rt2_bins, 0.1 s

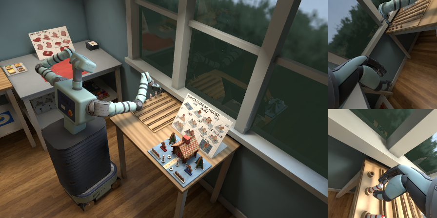R 697 -190 73, 1 0 -100, 79 -61 0, 26, tips 12 20 104, 18 58 105, 4 59 105. L 336 330 219, 0 0 -100, -88 48 0, 22, tips 12 -22 105, 18 -57 105, 4 -57 105. Base. Camera -578 -1328 1297, 60 49 -64, 66 -75 5

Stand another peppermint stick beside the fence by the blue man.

0 128 128 126 128 128 128 171 128 128 128 128 128 128 128 128 128 128 128 128 128 128 128 187 128 128 128 128 128 128 128 128 128 128 128 128
